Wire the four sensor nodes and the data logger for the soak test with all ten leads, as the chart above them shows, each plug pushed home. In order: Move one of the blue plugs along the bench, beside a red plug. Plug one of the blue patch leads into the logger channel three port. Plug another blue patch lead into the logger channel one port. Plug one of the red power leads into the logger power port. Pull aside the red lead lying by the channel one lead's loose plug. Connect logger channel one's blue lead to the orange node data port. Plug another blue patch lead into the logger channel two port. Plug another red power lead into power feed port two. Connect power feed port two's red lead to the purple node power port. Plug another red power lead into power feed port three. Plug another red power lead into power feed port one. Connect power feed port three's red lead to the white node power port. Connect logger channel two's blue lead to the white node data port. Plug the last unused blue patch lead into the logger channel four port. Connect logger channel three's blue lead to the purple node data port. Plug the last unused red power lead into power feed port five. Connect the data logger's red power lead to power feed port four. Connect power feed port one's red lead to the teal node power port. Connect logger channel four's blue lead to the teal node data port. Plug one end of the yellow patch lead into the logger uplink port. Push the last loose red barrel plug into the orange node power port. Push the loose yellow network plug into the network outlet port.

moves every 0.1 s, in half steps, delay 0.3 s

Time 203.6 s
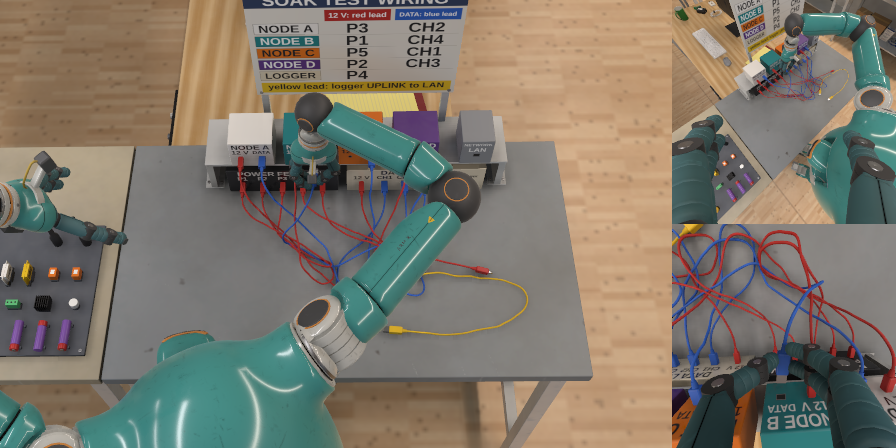C560 R484849478495600503400495497007t500486645i512510646m488511647e548799434 L405752401544578545572501430126t500575645i512426647m488426647e332761354

hold
hold
hold
hold
R500500507499492503500
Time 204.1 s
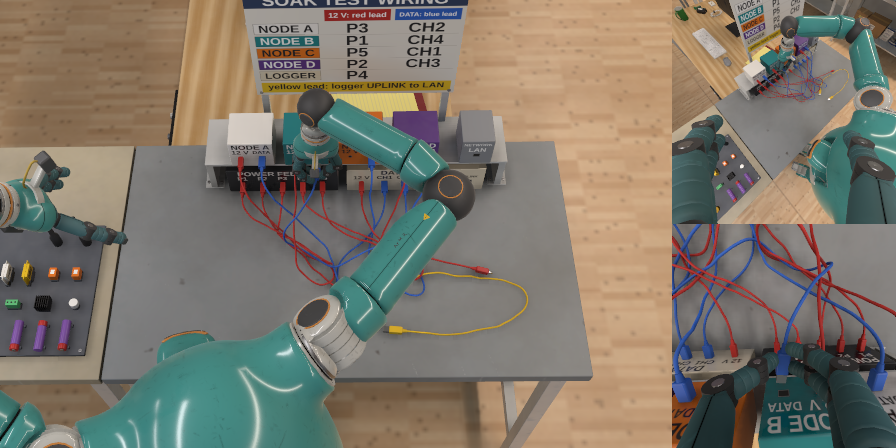C560 R485853483496600503400496497007t500486645i512510646m488511647e546801436 L405752401544578545572501430126t500575645i512426647m488426647e332761354

R501498513498486504500
R503498517498484504500
R502498518500486504500
R501498516499492503500
R500500514
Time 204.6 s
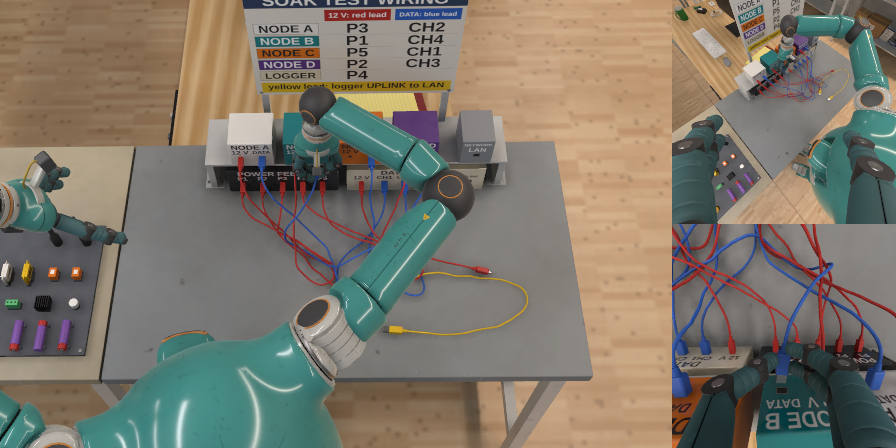C560 R485853484494600502400494492007t500486645i512510646m488511647e546802436 L405752401544578545572501430126t500575645i512426647m488426647e332761354

R500500514
R501500516
R500500519t500520490i500485493m500483492
R500500519t500523488i500483492m500481491
R501500521t500525487i500481491m500479490
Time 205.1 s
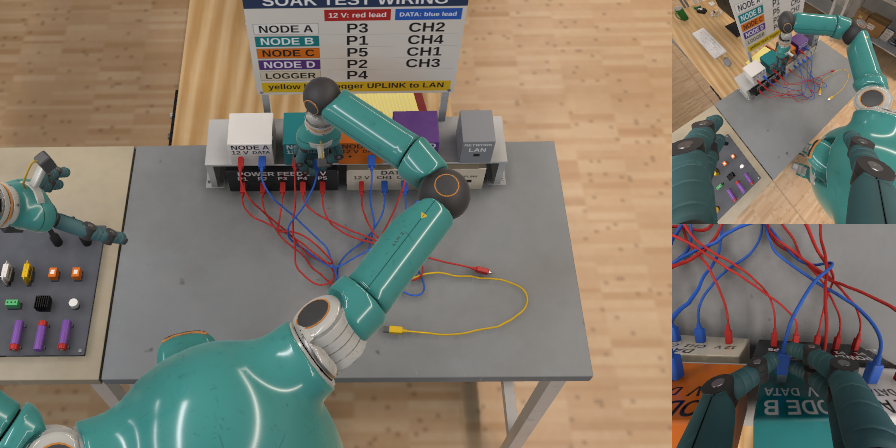C560 R485853488492600501401492485007t500486645i512510646m488511647e545803437 L405752401544578545572501430126t500575645i512426647m488426647e332761354

R501500523503500501500
hold
hold
R499500510t500524487
R500498507t500517491i500488494m500486493
